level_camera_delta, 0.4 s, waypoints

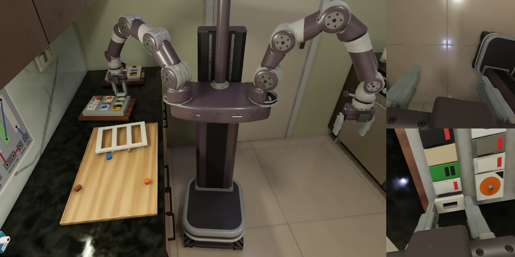R -430 688 1256, 1 100 -1, -100 1 2, 45. L 627 632 790, 0 100 0, -100 0 6, 94. Base. Camera 770, -1 61 79, 100 2 0

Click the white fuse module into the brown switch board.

R500506500500500500490 B500500500
